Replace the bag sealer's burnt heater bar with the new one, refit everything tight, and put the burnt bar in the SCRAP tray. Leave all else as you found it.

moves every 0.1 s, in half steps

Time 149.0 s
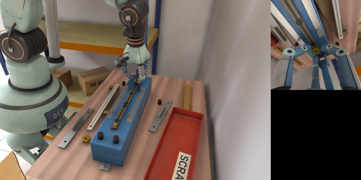C533 R504588405505598518468484593033t500475647i521513646m478511647e435470406

R500500500504600520500
R501500502506600519500
R500500500506600519500
R500500500504600520500
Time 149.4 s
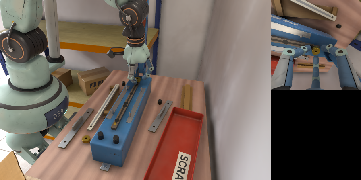C533 R504588405505598518543481588034t500475646i521513647m478512647e435470406

R500500500504600520500i501500500
R500500500506600519500
R500500500506600519500
R500500500506600519500
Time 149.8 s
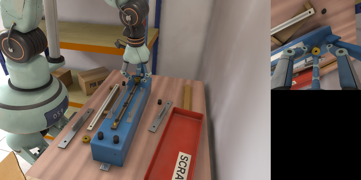C533 R504588405505598518594489533034t500475646i522513647m478512647e435470406

R500500500506594517500
R500500500504560511500
hold
hold
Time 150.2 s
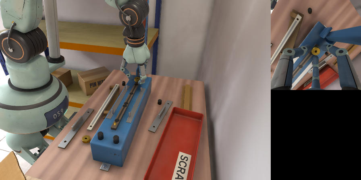C533 R504588405505598519599497489034t500475646i522512647m478512647e435470406

hold
R500502500492500502500t500505500i495498500m505497500
R500504500488500502500
R501504502492500501500t500505500i495497500m505497500
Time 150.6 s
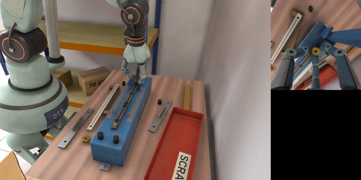C533 R504589405504599514599497489027t500479646i519511647m481511647e435470406

R500502500497494499500t500505500i495497500m505497500
R500500500499460496500t500499500i500499500m505497500
R500500500497424490500t500501499i498498499m502499499
R500500500496406487500t500507497i490494495m508496495
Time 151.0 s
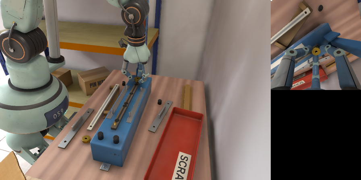C533 R504589405504599513598494518023t500480647i518511647m484508647e435470406

R500500500496404487500t500513495i483490491m515492491
R498500501496404487500t500515493i480487488m519490488
R500500500496404487500i481486488m519491489
R500500500496404489500i482485488
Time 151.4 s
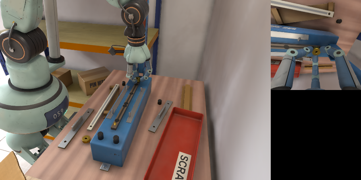C533 R504589405504599513553487584020t500483646i515512647m485507646e435470406

R498498501496404489500m520492489
R498498501496404487500i483484489
R498500501498402486500
R497500499498404486500
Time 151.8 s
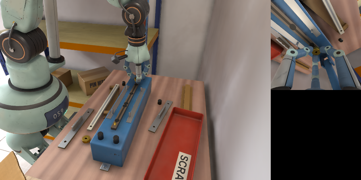C533 R504589405503599513483488598020t500483646i515512646m484507646e436471406

R497500499496404487500i484484489m521493489
R497500499496404487500
R497500499496410489500i485483489m522494488
R499500498498444492500
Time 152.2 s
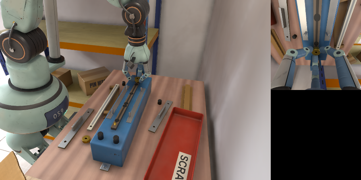C533 R504589405503599513429493570020t500483646i514511646m484507647e436471406

R499500498501480496500
hold
Ri484488491m521491488
Rt500510496i487492494m516492492
